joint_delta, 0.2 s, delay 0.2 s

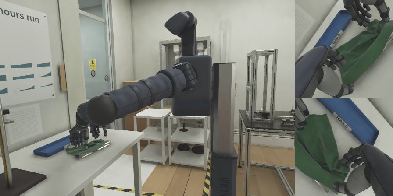R joints 72 14 -85 85 51 -82 73, 558 9 58, -25 1 -97, 97 -2 -25, 48, tips 15 15 125, 21 78 125, 4 78 125, -12 79 122, -28 81 109. L joints 69 51 -86 101 62 -46 22, 563 172 59, 0 0 -100, -82 58 0, 48, tips 15 -16 125, 21 -79 125, 4 -78 126, -13 -79 121, -27 -81 109. Torso joints 787. Base. Camera 1 976 421, 26 -95 -14, -97 -26 -4

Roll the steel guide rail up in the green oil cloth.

R498514447650364459648500t500500500i500500500m500500500r500500500l500499499 L500500500500500500500501t500500500i500500500m500500500r500500500l500500500 B500500500
